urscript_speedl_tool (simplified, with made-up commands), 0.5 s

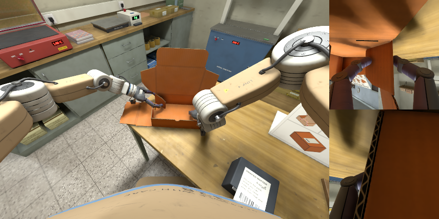R 174 481 360, 10 73 67, -99 6 9, 2, tips 0 -10 145, 0 9 144. L -25 461 425, 83 55 11, -13 0 99, 35, tips 0 21 146, 0 -31 146. Base. Head 0 52. Camera 1360, 0 79 62, 100 0 0

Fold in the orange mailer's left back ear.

right: speedl(in_tool([0.000, 0.000, 0.000, 0.00, 0.00, 0.00]), a=5)
right: rq_move(255)
right: set_thumb([0.000, 0.000, 0.000])
right: set_index([0.000, 0.000, 0.000])
left: speedl(in_tool([-0.002, 0.006, 0.001, -0.06, -0.02, -0.04]), a=5)
left: rq_move(198)
left: set_thumb([0.000, -0.012, 0.000])
left: set_index([0.000, -0.001, 0.002])
set_base([0.000, 0.000, 0.000])
set_head([0.00, 0.00])
